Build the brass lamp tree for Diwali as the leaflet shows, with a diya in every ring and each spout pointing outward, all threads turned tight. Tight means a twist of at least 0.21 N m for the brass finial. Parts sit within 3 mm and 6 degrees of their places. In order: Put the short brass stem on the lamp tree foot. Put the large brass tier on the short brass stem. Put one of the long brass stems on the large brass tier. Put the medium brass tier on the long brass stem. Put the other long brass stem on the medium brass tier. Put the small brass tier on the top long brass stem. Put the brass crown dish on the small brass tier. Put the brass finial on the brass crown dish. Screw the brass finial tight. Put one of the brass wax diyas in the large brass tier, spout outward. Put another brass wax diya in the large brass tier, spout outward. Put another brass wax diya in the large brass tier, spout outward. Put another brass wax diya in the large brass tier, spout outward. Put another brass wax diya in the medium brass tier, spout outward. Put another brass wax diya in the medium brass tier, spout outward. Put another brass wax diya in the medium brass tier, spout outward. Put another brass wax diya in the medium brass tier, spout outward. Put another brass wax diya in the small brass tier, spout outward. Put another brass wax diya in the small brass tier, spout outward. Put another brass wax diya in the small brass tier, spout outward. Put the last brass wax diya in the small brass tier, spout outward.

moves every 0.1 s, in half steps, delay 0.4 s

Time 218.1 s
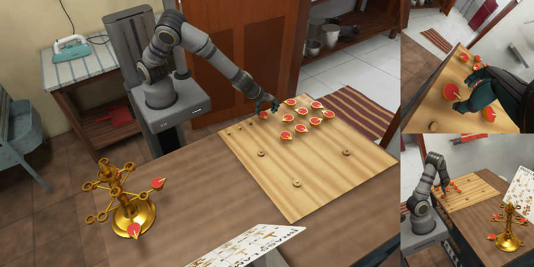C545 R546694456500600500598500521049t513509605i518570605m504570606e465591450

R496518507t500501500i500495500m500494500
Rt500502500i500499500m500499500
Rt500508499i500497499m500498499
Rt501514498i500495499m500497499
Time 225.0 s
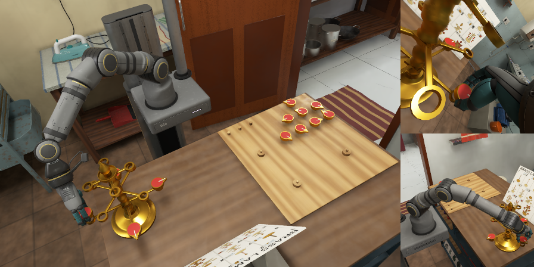C545 R390677343499600500541501409036t513515605i517562605m504563606e408604432

R503522499
R503524499
R501520498
hold
hold
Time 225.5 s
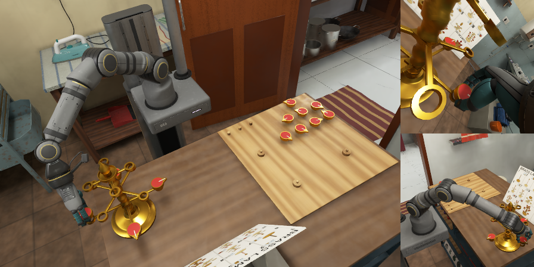C545 R390678343499600500540501408036t512515604i517562605m504563606e408604432

hold
R500500500t501508499i500496499m500496499
Rt500503500i500499500m500499500
R500498500t500499500i500501500m500501500
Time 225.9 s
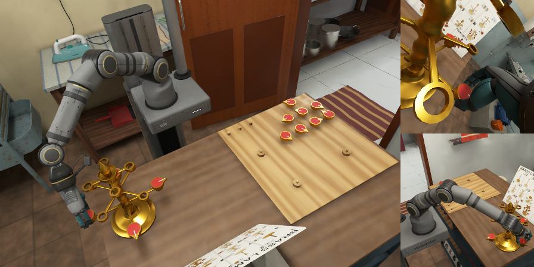C545 R390681343500600501539501408036t512514604i517562605m504563606e407605432

Rt500499500i500501500m500502500
Rt500498500i500502500m500502500
R501494498t500498500i500503500m500503500
R503474499t500495500i500506500m500506500
R503446502t500496500
R505414503m500503500
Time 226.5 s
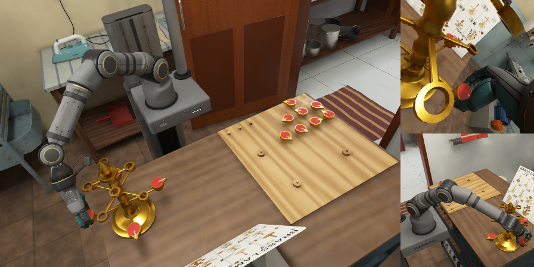C545 R390681343500600500539501408039t513513605i518564605m503565606e407605432

R508390507t500499500m500500499
R510370506
R514356508
R522350506
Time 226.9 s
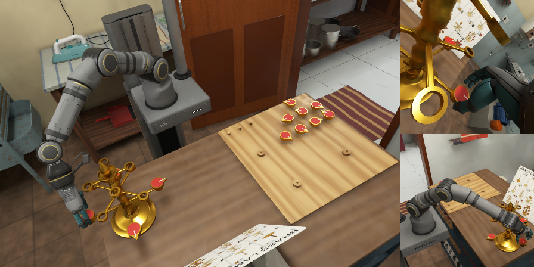C545 R391676343499600500539501408049t512509605i518570605m503570606e408604432

R536354502
R562374492500502500500
R593400482500504500500
R620440472500506500500
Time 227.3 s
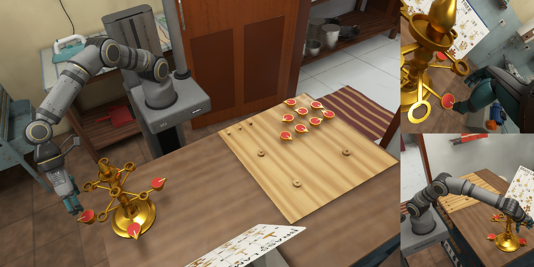C545 R392657344499600500539500408050t512508605i518570605m503570605e411598436

R637476465500506500500
R642512461500506500500
R643534459500506500500
R643548464500508500500
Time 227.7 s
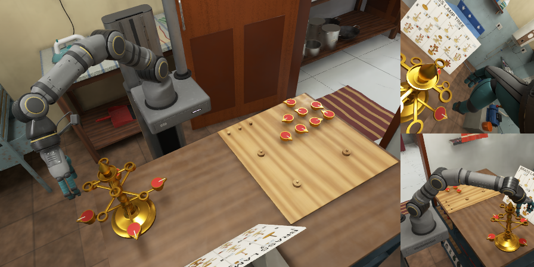C545 R402638343499600500538500408050t512508605i518570605m503570605e416593438

R642556468
R643558483498508499500
R643558496498508499500
R642558514498508499500
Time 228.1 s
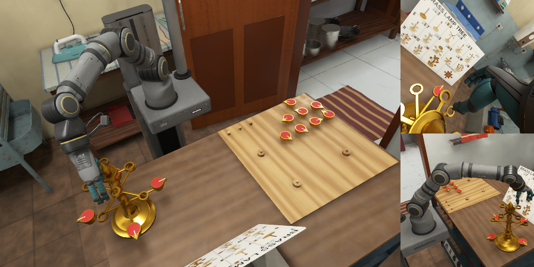C545 R420638337499600501536501407050t512508605i518570605m503570605e425592437

R640556529500508500500
R635554545500508500500
R631550561500508500500
R625546576500508500500
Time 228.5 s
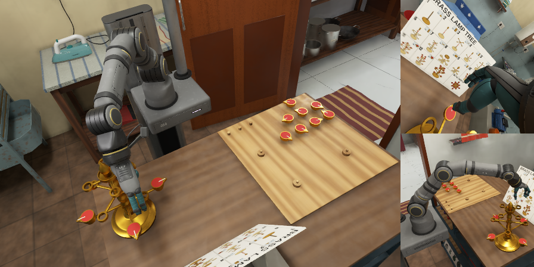C545 R445648334499600500531501405050t512508605i518570605m503570605e433592435

R619544586500508500500
R613540597500508500500
R606538604500508500500
R602534611500508500500
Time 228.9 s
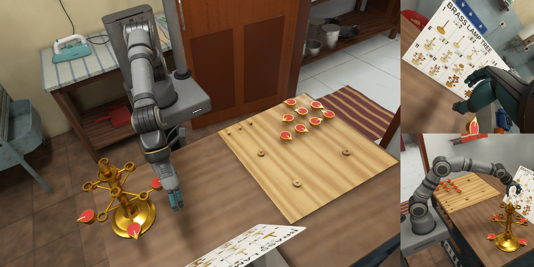C545 R463655339499600500527501404050t512508605i518570605m503570605e443590439

R599534614500508500500
R598534616500508500500
R595534616501508498500
R595532616501508498500
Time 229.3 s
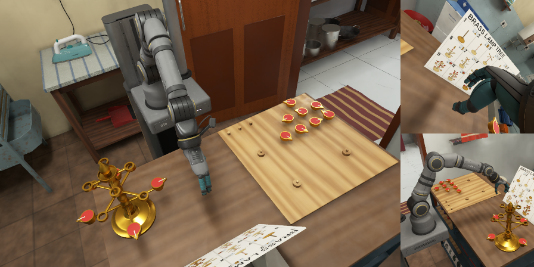C545 R484663355499600500522500403050t512508605i518570605m503570605e451586447

R595532616501508498500
R597532617500508500500
R598534616500508500500
R598532616500508500500
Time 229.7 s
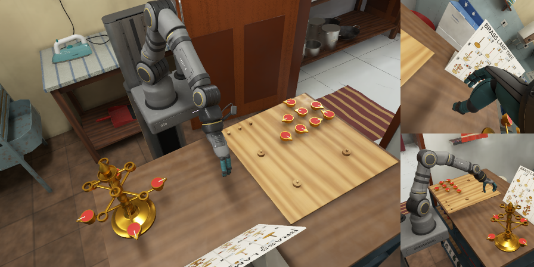C545 R499668373500600500518500402050t512508605i518570605m503570605e458584458

R595534616500508500500
R595532616500508500500
R597532617500508500500
R598532616500508500500
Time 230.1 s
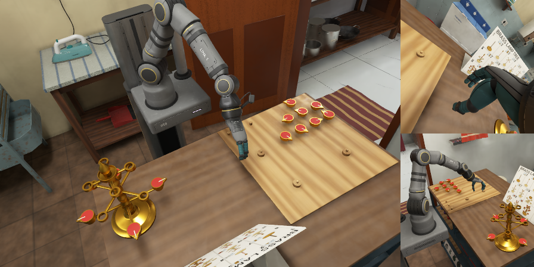C545 R514673391500600500514500401050t512508605i518570605m503570605e465584467

R596534615500508500500
R595534616501508498500
R595534616501508498500
R597532617501508498500
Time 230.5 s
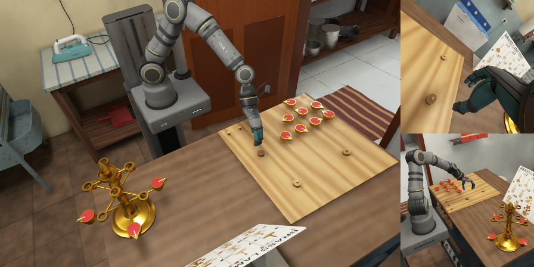C545 R529678409500600500510500400050t512508605i518570605m503570605e472588476

R595534616500508500500
R594534614
R588536608500506500500
R575540591501506498500
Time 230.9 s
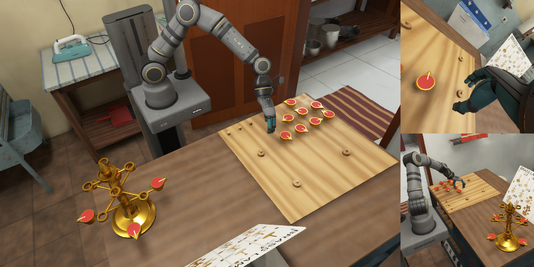C545 R544683427500600500505500400050t512508605i518570605m503570605e480594483

R555544568
R532534541
hold
hold
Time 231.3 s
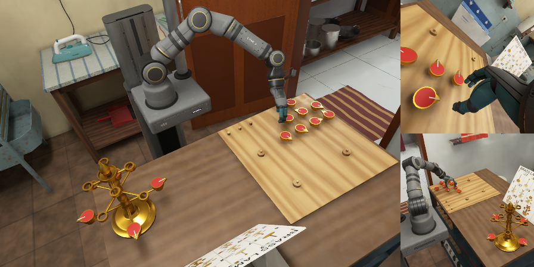C545 R559689444500600499501499400050t512508605i518570605m503570605e488604489

R500502500
hold
hold
hold
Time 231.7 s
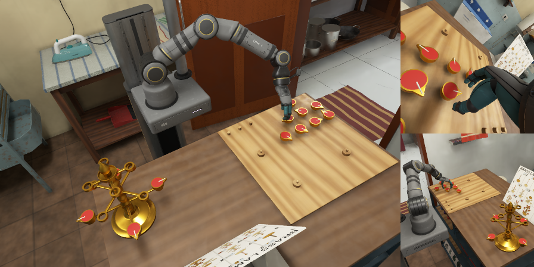C545 R564694451500600500500500400050t512508605i518570605m503570605e492612491

hold
hold
R498498496
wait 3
R498498499
hold
hold
R514512499
R531526499t500503500i500497500m500497500
R535540499t500505500i500495500m500495500
R529544498i500495500
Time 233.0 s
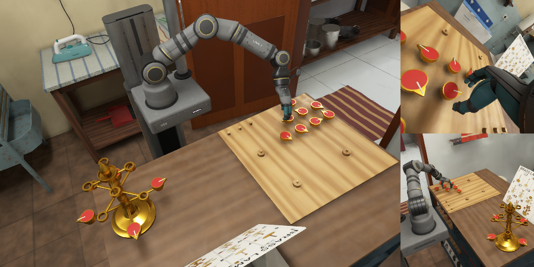C545 R564694451500600500500500400050t512508605i518570605m503570605e492612492

R514534499t500505500i500495500m500495500
Rt500504500i500495500m500495500
Rt500504500i500495500
Rt500501500i500499500m501500500
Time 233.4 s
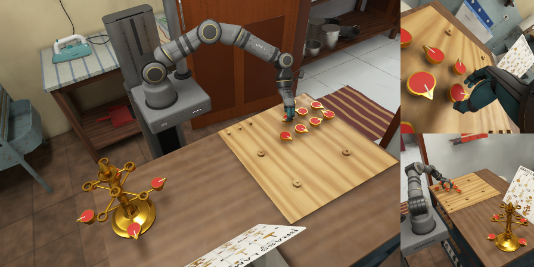C545 R568697451500600500500500400045t513510605i518568605m503567605e495617490

Rt501506499i500497499m500499499
Rt501512498i500494499m500497499
Rt501514497i500492498m500495499
hold
Rt501513498i499490498m500494499
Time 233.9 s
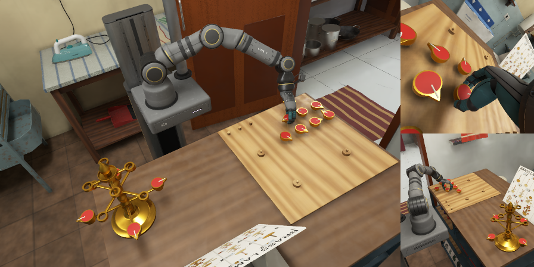C545 R570701451500600500500500400038t513513605i518562606m503563605e496621490

hold
hold
R498496499
R498494499
R498486499
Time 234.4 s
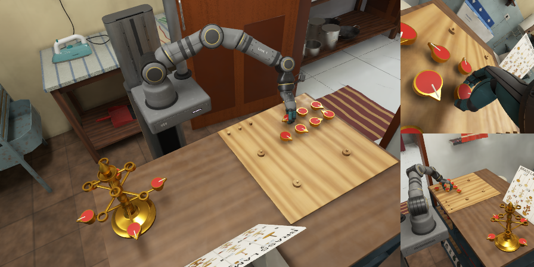C545 R570701451500600500500500400036t513515604i518562605m504563605e496621490

R499474495
R490458478500494500500t500515497i500492499
R482442455500488500500
R467430424500478500500
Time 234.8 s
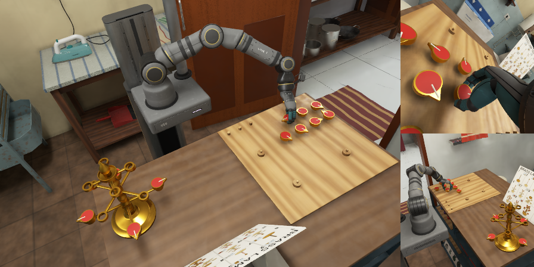C545 R570701451500600500500500400036t513514604i517561605m503563605e496621490

R458422400500472500500
R449420383499468502500
R443420378501466503500
R438420379501466503500
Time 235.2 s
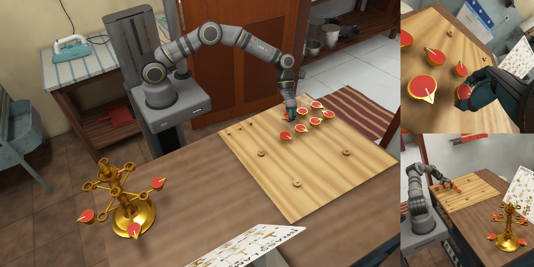C545 R569697450500600500501500400036t513514604i518562605m503563605e495617489

R432422381500468500500
R422424386500472500500
R413426390500478500500
R403428396500482500500
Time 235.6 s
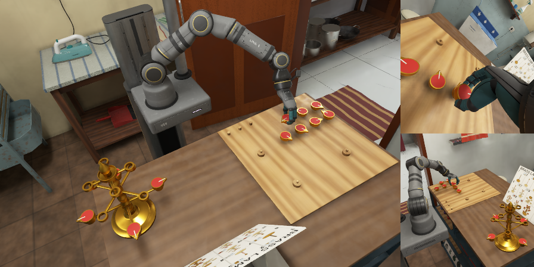C545 R562684433500600500518500402035t512515604i518562605m503563605e488603483

R395430401500484500500
R390434407500488500500
R385436411500490500500
R380438416
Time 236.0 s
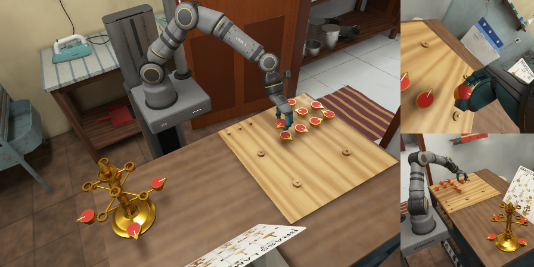C545 R553674417500600500532500405035t512515604i518562605m503563605e478592475

R375440420500496500500
R373442423
R371444427
R371444427
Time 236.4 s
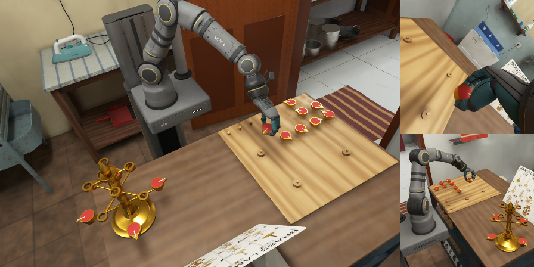C545 R535662401500600500540500408035t512515604i518562605m503563605e465584469

R370446428
R369444427
R369446427
R369446427
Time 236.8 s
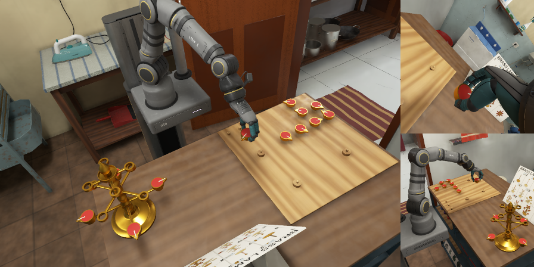C545 R516653389500600500542500409035t512515604i518562605m503563605e453580467

R370446428
R370446428
R370446428
R370446428
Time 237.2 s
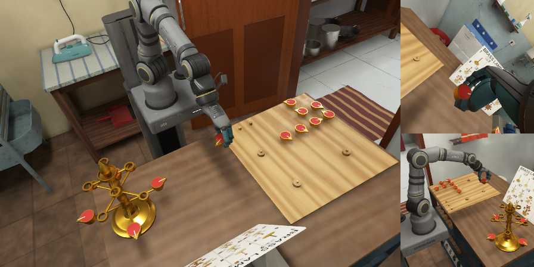C545 R498646379500600500542500409035t512515604i518562605m503563605e445578466

R370444428
R369446427
R369448427500498500500
R366456428
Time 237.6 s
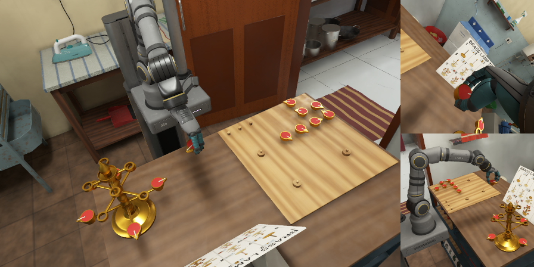C545 R476637367500600500542500409035t512515604i518562605m503563605e442578464

R366462428500496500500e486540411
R363476429499494502500
R363490429499490502500
R367520434499484502500
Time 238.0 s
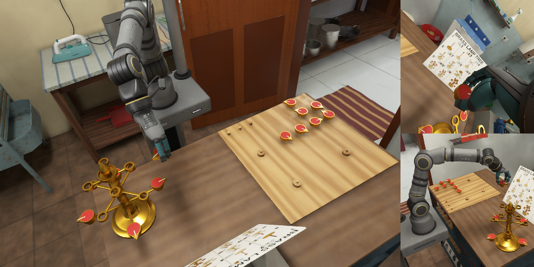C545 R458629357500600500542500409035t512515604i518562605m503563605e442580457

R373550439498478499500
R393586453498472499500
R413612467498470499500
R432630477498468499500
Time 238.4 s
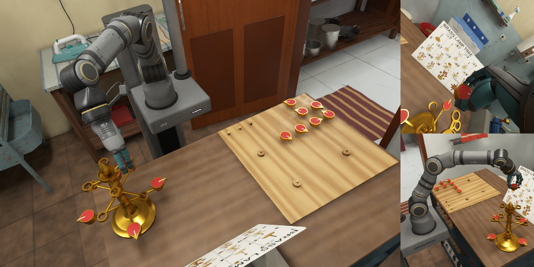C545 R438624346500600500544500410035t512515604i518562605m503563605e438587442

R447634484500468500500
R460624489500474500500
R472604493500480500500
R484568496
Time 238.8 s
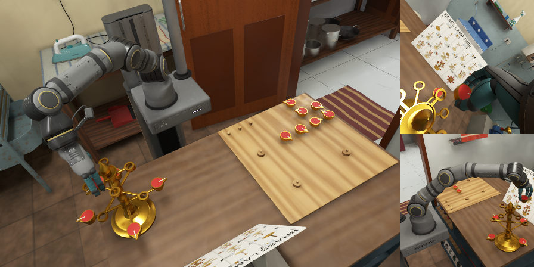C545 R419632337500600500554500416035t512515604i518562605m503563605e427599429

hold
R498512499
hold
hold
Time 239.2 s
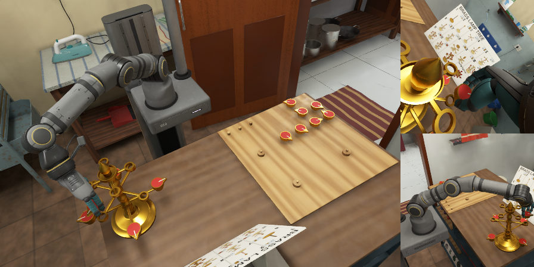C545 R410654335500600500568500427035t512515604i518562605m503563605e421609424

hold
hold
Rt501514498
hold
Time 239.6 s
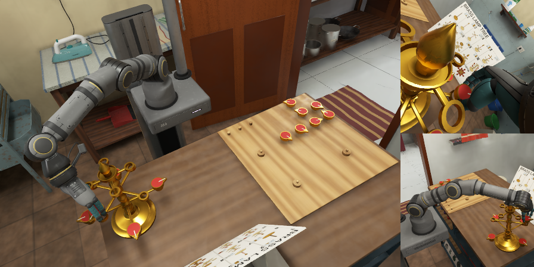C545 R409658335500600500570500428035t512515604i518562605m503563605e420610423

R502500501
hold
hold
R502498501
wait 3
R500502500500496500500
R502506501500494500500
R502512501
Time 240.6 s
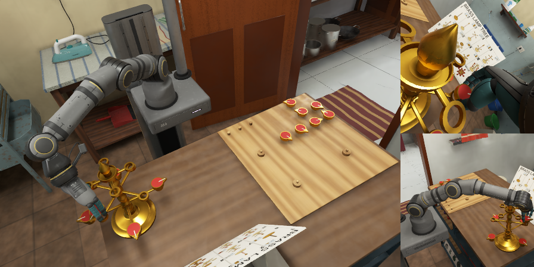C545 R409658335500600500569500428036t512514604i518562605m503563605e420610423

R502516501
R500520500
R500520500
hold
R500508500
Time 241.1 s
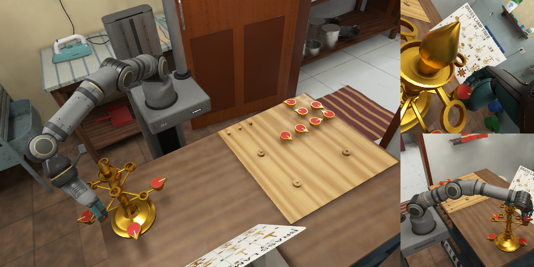C545 R410659335500600500571500430036t512514604i518562605m503563605e420611423

hold
hold
hold
Rt501511499i500493499m500496499
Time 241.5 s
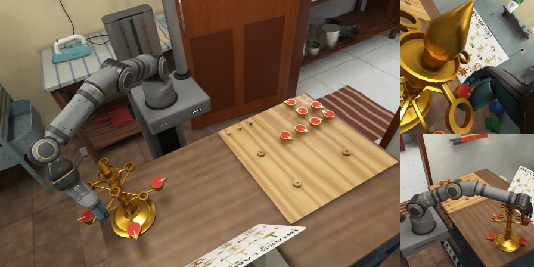C545 R410662335500600500571500430035t512515604i518562605m503563605e420611423

R502498501t500504500i500498500m500498500
Rt500499500i500501500m500501500
Rt500499500i500501500
R500498500t500498500i500502500m500502500
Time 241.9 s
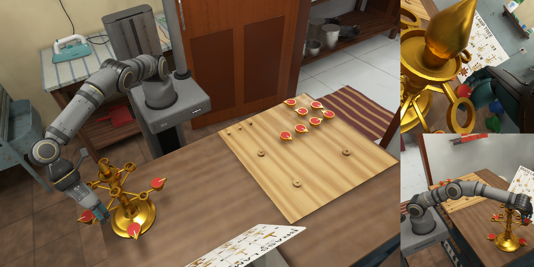C545 R410662335500600500571500430036t512515605i518562605m503563605e420611423

R500494500t500498500i500502500m500503500
R503476502t500495500i500507500m500506500
R511452504t500496500
R525426512t500498500m500503500
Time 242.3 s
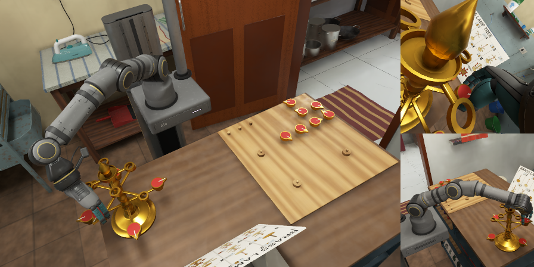C545 R410662335500600500571500430038t512513605i518563606m503564605e420611423

R538408517
R552394525
R564388529
R581394535e550438542
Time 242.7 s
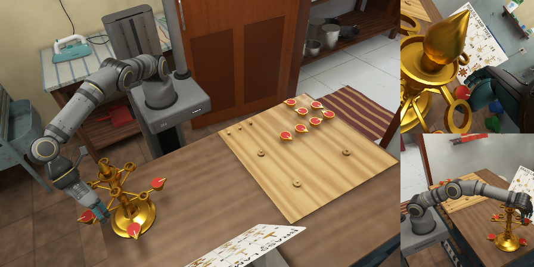C545 R410661335500600500571500430046t512509605i518568606m503569605e420610423

R597408539e557436549
R616436543e564436557
R627462545e561438562
R633494546
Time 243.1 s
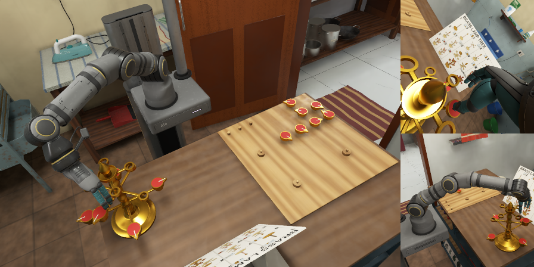C545 R417645338500600500571500430049t512508605i518570606m503570605e424602427

R631518549
R625540555
R618556560
R609568567
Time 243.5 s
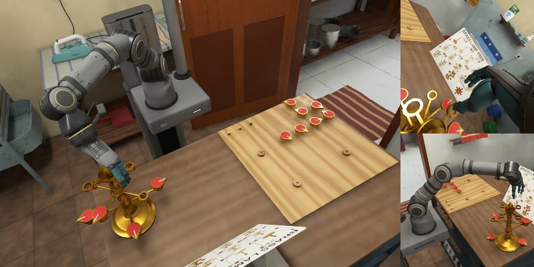C545 R433633344500600500571500430049t512508605i518570606m503570605e433592435

R600576571
R589580574
R578580572
R563572563
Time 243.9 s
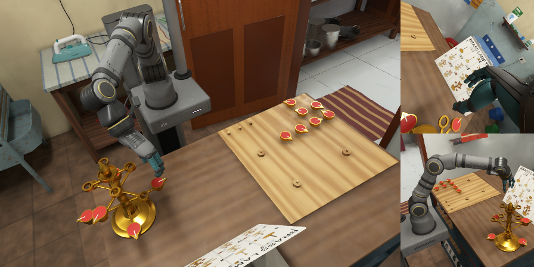C545 R450636351500600500571500430049t512508605i518570606m503570605e440585446

R548558553
R530538533
R515520518
hold
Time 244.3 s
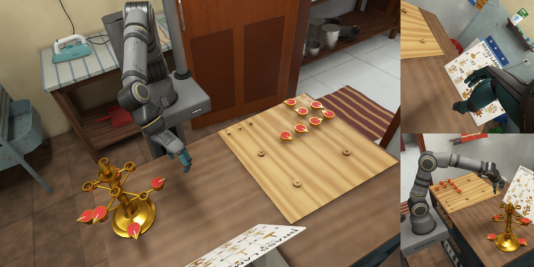C545 R466648361500600500571500430049t512508605i518570606m503570605e442581454

hold
hold
hold
hold
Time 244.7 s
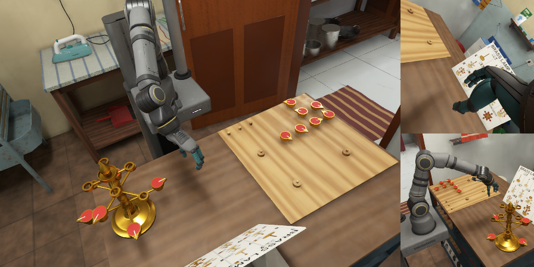C545 R474657370500600500571500430049t512508605i518570606m503570605e443580457

hold
R498500496
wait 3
R500500500
hold
hold
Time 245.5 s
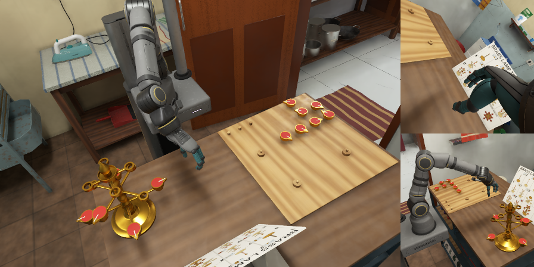C545 R474657370500600500571500430049t512508605i518570606m503570605e443580457

B500504500
B500517500
B500533500
B500544500
B500545500
B501537500
B501520500
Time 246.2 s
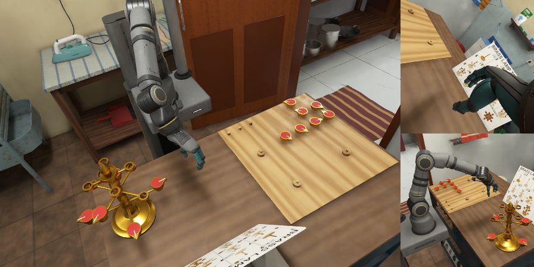C545 R475657370500600500571500430049t512508605i518570606m503570605e445580458

hold
hold
hold
hold
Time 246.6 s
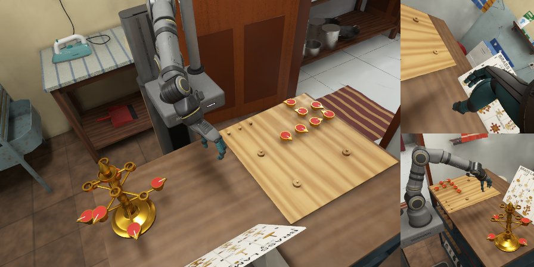C545 R490657377500600500571500430049t512508605i518570606m503570605e460580465

hold
hold
R528498500
R559498501500502500500
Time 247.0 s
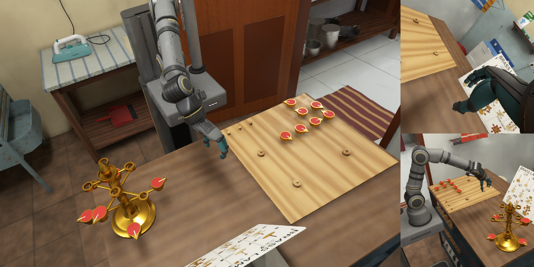C545 R492657378500600500571500430049t512508605i518570606m503570605e461580466

R598498505500504500500
R622496508
R637496509500506500500
R645496512500506500500
